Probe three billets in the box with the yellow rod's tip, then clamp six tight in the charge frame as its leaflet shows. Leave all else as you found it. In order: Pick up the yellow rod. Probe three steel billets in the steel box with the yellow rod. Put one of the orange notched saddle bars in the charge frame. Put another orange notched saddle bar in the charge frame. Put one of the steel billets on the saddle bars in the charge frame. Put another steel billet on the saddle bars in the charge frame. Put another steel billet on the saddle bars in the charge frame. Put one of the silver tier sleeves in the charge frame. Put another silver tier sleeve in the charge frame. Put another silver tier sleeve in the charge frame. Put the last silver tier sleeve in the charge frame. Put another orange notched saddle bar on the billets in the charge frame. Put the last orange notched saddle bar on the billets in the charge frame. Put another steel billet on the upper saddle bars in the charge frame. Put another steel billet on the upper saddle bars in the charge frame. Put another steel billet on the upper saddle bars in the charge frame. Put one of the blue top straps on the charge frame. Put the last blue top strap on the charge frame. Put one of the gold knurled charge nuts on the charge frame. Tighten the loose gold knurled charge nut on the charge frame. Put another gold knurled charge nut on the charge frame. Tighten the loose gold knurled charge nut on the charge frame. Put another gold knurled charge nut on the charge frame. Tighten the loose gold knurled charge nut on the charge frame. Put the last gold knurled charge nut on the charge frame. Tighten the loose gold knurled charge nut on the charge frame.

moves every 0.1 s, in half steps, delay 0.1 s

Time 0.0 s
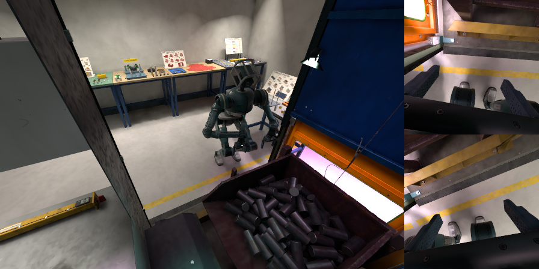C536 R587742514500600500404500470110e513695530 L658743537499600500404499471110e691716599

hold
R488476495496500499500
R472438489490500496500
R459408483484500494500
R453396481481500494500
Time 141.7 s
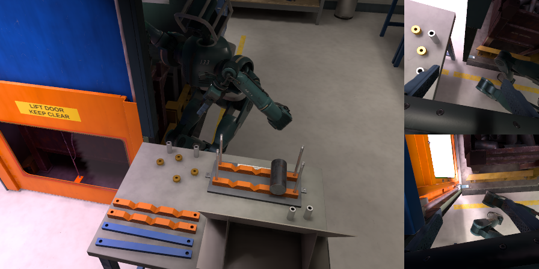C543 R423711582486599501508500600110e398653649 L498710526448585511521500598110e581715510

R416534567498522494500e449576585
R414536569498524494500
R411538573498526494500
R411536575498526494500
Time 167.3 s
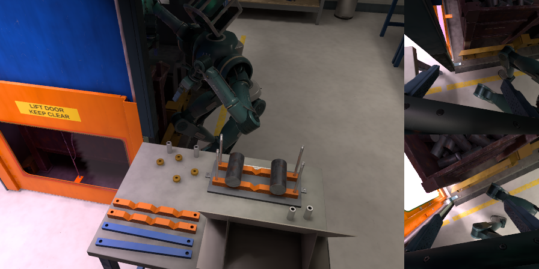C543 R426710632488599506546500589110e423658706 L469710553457585532560500580110e534715504

B511486466
B507492479
hold
hold
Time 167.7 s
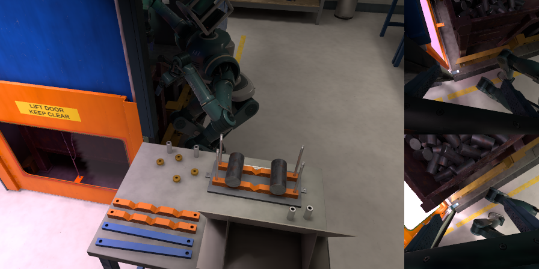C543 R420710643488599507554500584110e423658714 L456710560460585535566500575110e520715505

hold
hold
hold
R472516506498514498500
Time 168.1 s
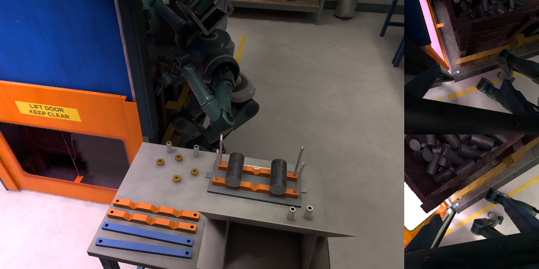C543 R420710643488599507554500584110e423658714 L456710560460585535566500575110e520715505

R441534514496530496500
R423546521494538494500
R419546521494540496500
R417548521494542496500
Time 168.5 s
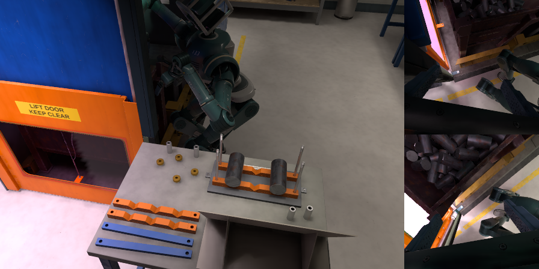C543 R407717646493600506570501571110e420665718 L456710560460585535566500575110e520715505

R417548519492544496500e487528509
R417548519492542496500e488526505
R419546519494540496500e486526501
R431538518496534498500e486522497
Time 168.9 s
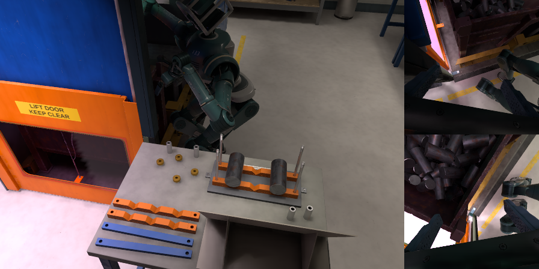C543 R389727650498600502589501546110e417671719 L456710560460585535566500575110e520715505

R447528513496526498500e490516497
R472516506498516500500
R490506503
hold
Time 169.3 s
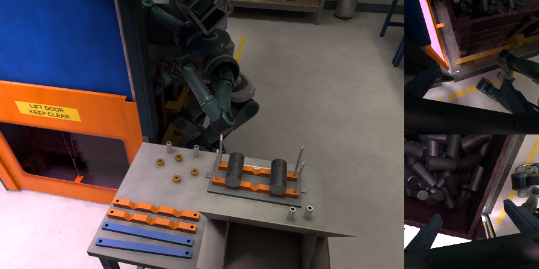C543 R380732652500600500595500530110e415674718 L456710560460585535566500575110e520715505

hold
hold
hold
R500500496
hold
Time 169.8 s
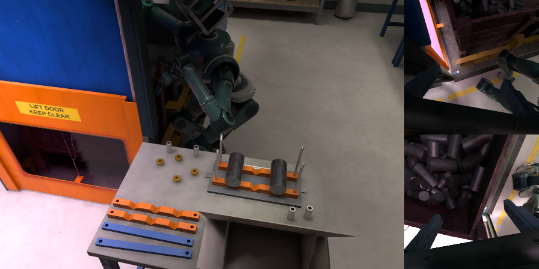C543 R380732652500600500595500530110e415673718 L456710560460585535566500575110e520715505

hold
hold
R485532513498480508470
R470568528497460516500
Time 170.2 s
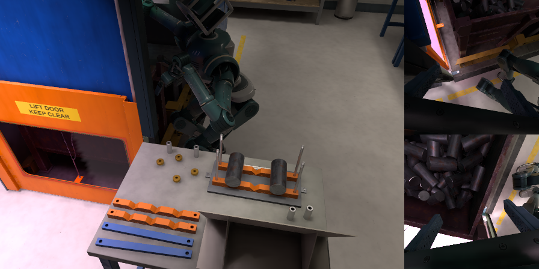C543 R379734652498600500593502536107e415675719 L456710560460585535566500575110e520715505

R460592540497448522500
R456596539496442526500e507548545
R453600541496440526500e509554545
R453598541496440526500e511566545
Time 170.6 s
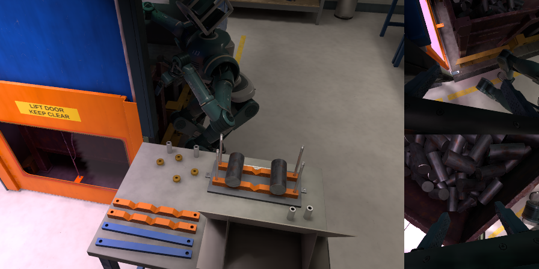C543 R369754661482598493570518570080e416686728 L456710560460585535566500575110e520714505

R455600541496440526500
R455600541496440526500
R455600541496440526500
R455598541496440526500e513554523
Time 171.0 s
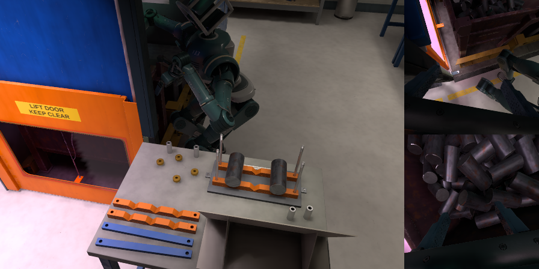C543 R360776669471593479528529591080e419698736 L456710560460585535566500575110e520715505

R458594539496442526500
R462592538496444526500
R466576532499454522500
R472560526499464518500
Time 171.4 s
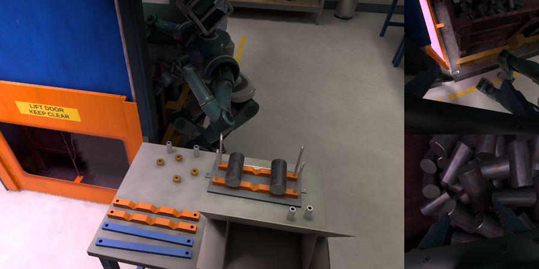C543 R352795676466587465485532594080e420708737 L456710560460585535566500575110e520715505

R483534515499478510500
R492514507
hold
R500500500
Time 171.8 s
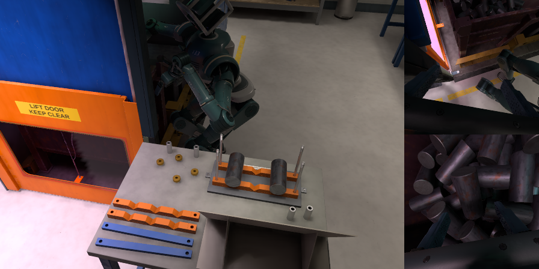C543 R349799678466586461475532591080e420712737 L456710560460585535566500575110e520715505

R500500498500502500492
R497508488508506494500
R491514475519514491500
R486516469525518489500
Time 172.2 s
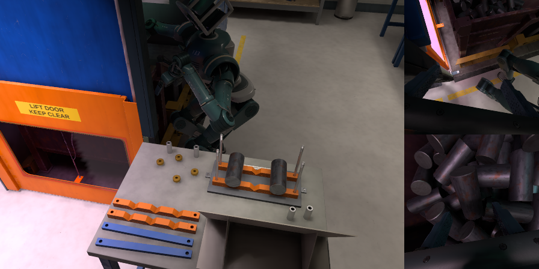C543 R348801676467589468480527594072e416711732 L456710560460585535566500575110e520715505

R484518471527520488500e460500433
R484520471525520487500e462510430
R486522471525520489500
R485532479518514493500
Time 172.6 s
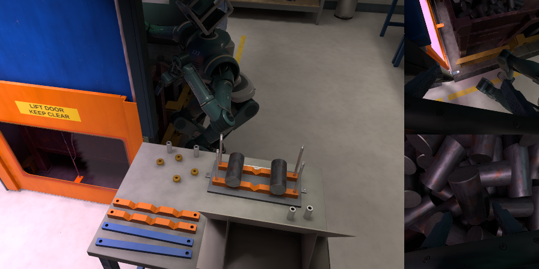C543 R345805670472595490496509599072e408712717 L456710560460585535566500575110e520715505

R485544489508506496500
R488546497
R490534497
R492526498
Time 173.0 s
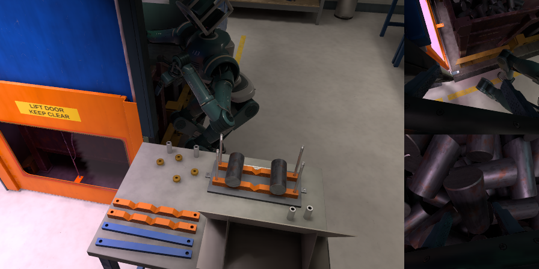C543 R342813668473596494499506600072e406718709 L456710560460585535566500575110e520715505

R494526500
R494528500
R492526500
R492526498
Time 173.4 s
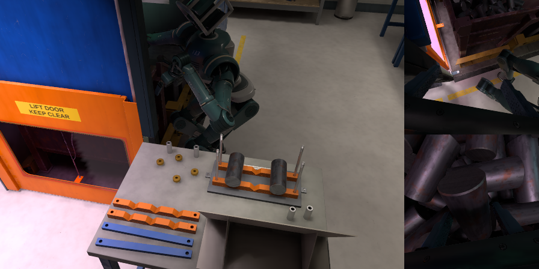C543 R341819668473596494499506600072e406723706 L456710560460585535566500575110e520715505

R494524498
R496516500
hold
hold
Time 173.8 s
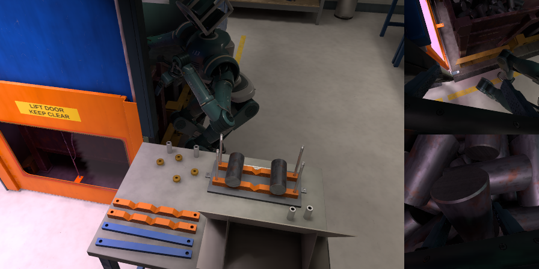C543 R340823667473596494499506600072e406726704 L456710560460585535566500575110e520715505

R500500500502500500460
R500500500502500500460
R500500500500500500460
R500498498498500500490
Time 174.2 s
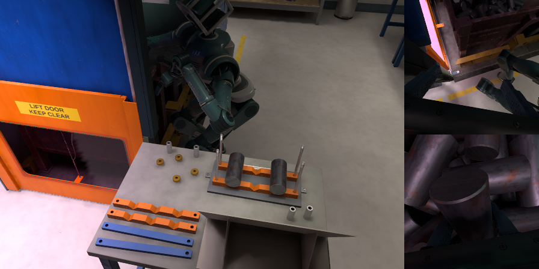C543 R340823668473596495499505600061e406726703 L456710560460585535566500575110e520715505

R500498498498500500490
R500498498500500500490
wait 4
R496490498
R494482496
R490474495
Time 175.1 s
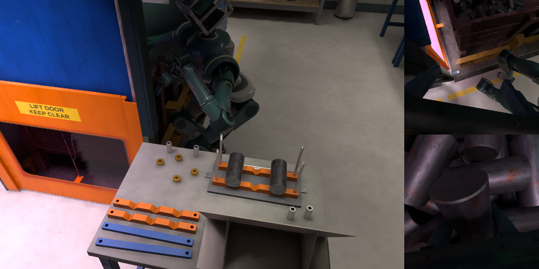C543 R340823668473596495499505600061e406726704 L455710560460585535566500575110e520715505

R486464493
R482454493
R478444493e494468504
R476440493e494464506
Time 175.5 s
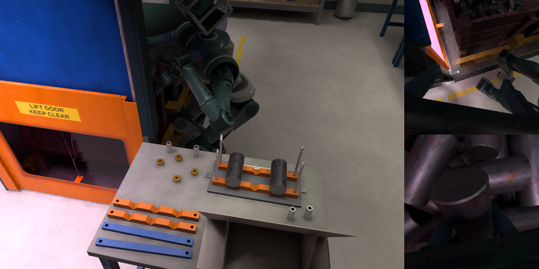C543 R340821667475597496498504600061e406725703 L455710560461585535566500575110e519715505

R480440493
R490428495
R492426498
R490424497
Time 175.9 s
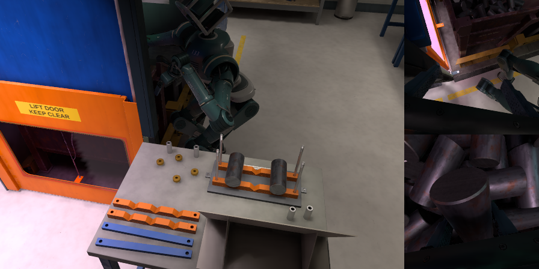C543 R337813667475597495499505600061e405719705 L455710560461585535566500575110e520715505

R494432496
R496434496
R494438496
R496452496
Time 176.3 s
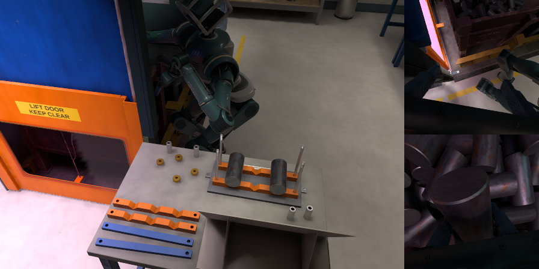C543 R337806667474597495499505600061e405716707 L455710560460585535566500575110e520715505

hold
hold
R496472498
R496468498
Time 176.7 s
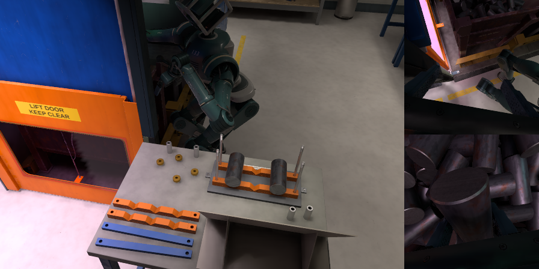C543 R337803667474597495499505600061e405714708 L455710560461585535566500575110e520715505

R500458496498498500500
R502444496498496496500
R502424494500494494500
R504408492501492490500e498454506
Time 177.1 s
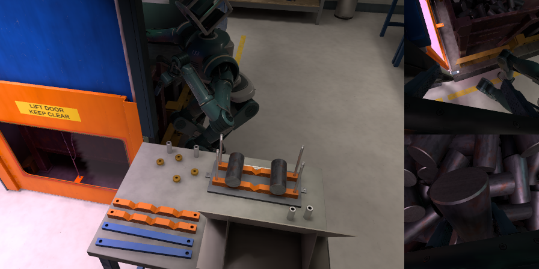C543 R337801667477597495497505600061e405713709 L455710560461585535566500575110e520715505

R509388491501490484500
R513374491503488482500
R517366487503488482500
R525364483501488484500
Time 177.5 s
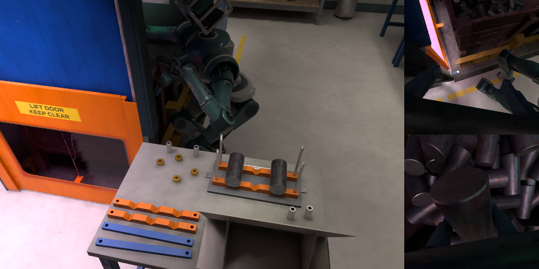C543 R340782666491600496489503599061e405704709 L455710560461585535566500575110e520714505

R531366480501488484500e504440498
R538368476503490486500
R544372475503490486500
R550372471503490486500
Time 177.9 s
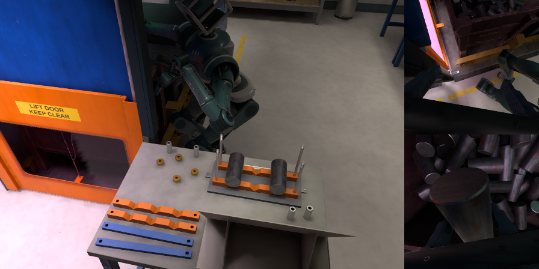C543 R346762663502600498483503598061e405696709 L455710560460585535566500575110e520715505

R556376469503492486500
R560378466503492488500e508452493
R564384466503492488500e511450491
R568386466503492488500e513450491
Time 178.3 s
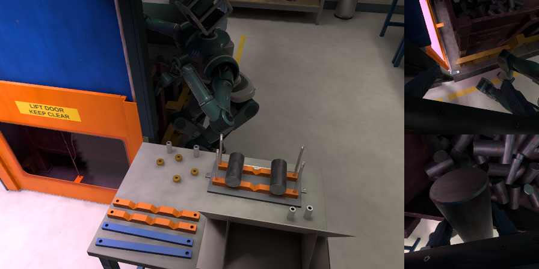C543 R359740657513599501476502597061e407686708 L455710560461585535566500575110e520715505

R574390462505492488500e513452487
R577394461505492490500e513454485
R579400459503492490500e513458485
R581404459503494490500e513458483
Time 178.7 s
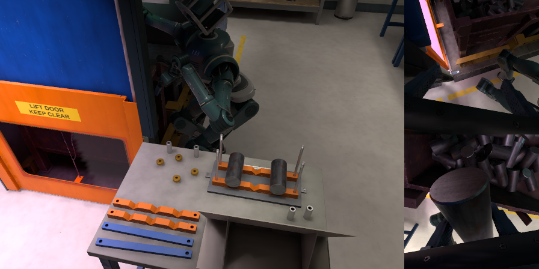C543 R374723649521598505471501596061e409678705 L455710560460585535566500575110e520715505

R585406457505494490500e515458479
R585408457505494490500e514460473
R587412457503492490500e516460473
R589416457503494490500e516460471
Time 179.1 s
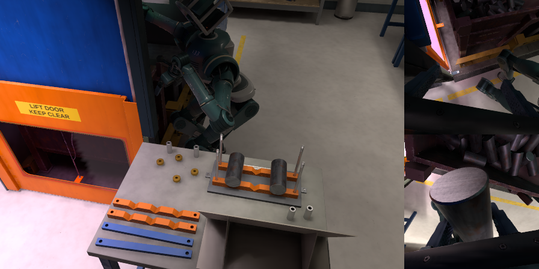C543 R391708641527596509468501595061e411671701 L455710560460585535566500575110e520715505

R591420455505494490500e518462469
R587426455504494492500e520460465
R579432461502494492500e518466467
R568440466502496494500e518470471
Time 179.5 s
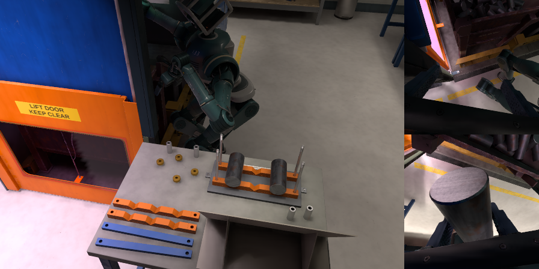C543 R407698633532594512464500593061e413665696 L455710560460585535566500575110e520715505

R552448475502498494500e517474477
R537458482502498496500e513482483
R519468491e509490491
Re504496494
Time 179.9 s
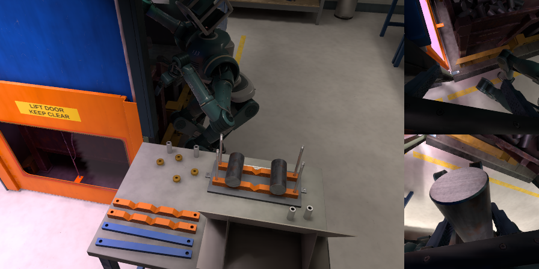C543 R419691627534593514462500593061e416660691 L455710560460585535566500575110e520715505

R500480500500500498500e504496500
Re504496498
Re504494500
Re504496500
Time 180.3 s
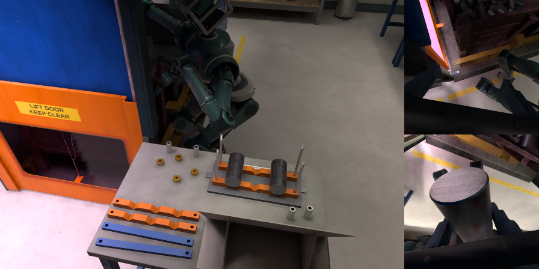C543 R419691627535593514462500593061e416661691 L455710560460585535566500575110e520715505

R500480500500500498500e506494500 B499501501
Re504494500 B494503507
B485506519
B473510533
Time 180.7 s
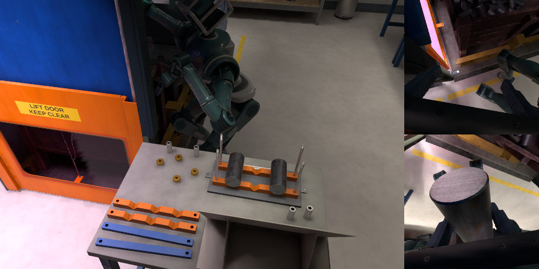C543 R420691627536592514462500592061e416660690 L457710559460585535566500575110e522715505

B462514545
B453518556
B446520565
B441522571
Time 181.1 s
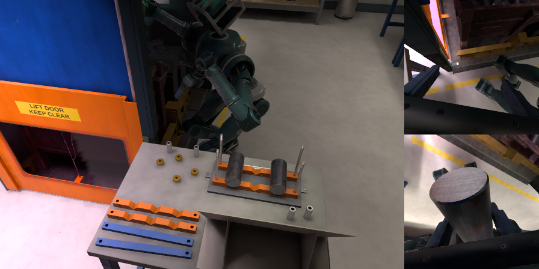C543 R442691614533592520448500586061e431660674 L488710553455585529554500584110e567715510

B438522575
B437522576
R502480500 B438521575
B442521570
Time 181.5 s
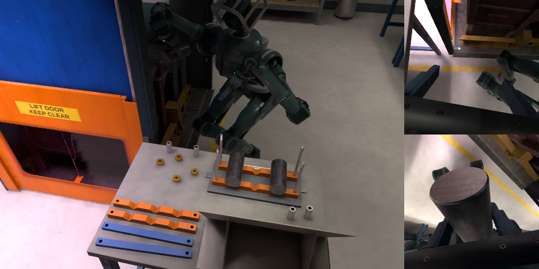C543 R478691602528592526431500572061e454660657 L536710552450585518534500594110e623715528

B448519563
B455517554
B464513544
B475510531
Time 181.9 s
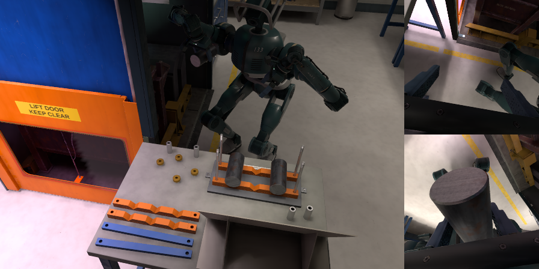C543 R508691598522592531419500558061e473660649 L574710560447585509517500599110e661715549

B486506517
B498502507
B509501507
B519503514
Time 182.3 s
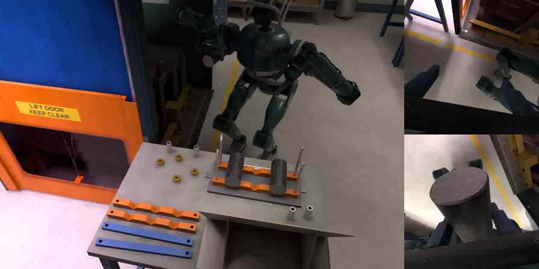C543 R515691597521592532416500554061e475660646 L583710562447585506512500599110e667715553

B528506523
B537508532
B546510539
B553512545
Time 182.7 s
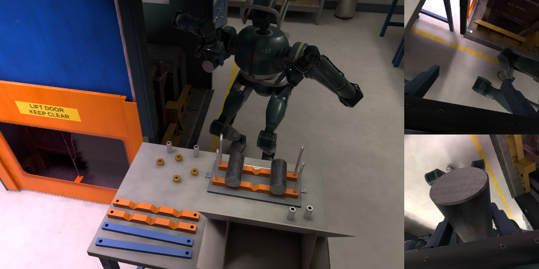C543 R515691583519592533413500549061e473660630 L585710552447585503506500600110e669715549

B559514549
B563514553
B566515555
B567516557
